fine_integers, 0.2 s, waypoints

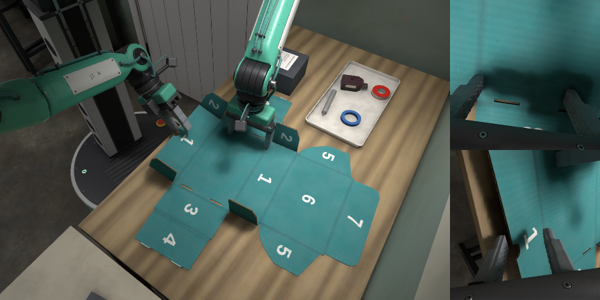R 414 20 825, 55 18 -82, 78 25 58, 44. L 548 147 795, 0 -1 -100, -95 -31 0, 99. Base. Camera 923 -278 1502, -44 40 -81, 68 74 -1
41437,2009,82475,15913,21789,7012,4393,54772,14742,79488,25354,-18476,95,9936,0,0,0

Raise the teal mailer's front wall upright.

43110,2452,83295,16394,22396,6162,4126,54579,14752,78710,25298,-18436,43,9997,-4,-7,-5
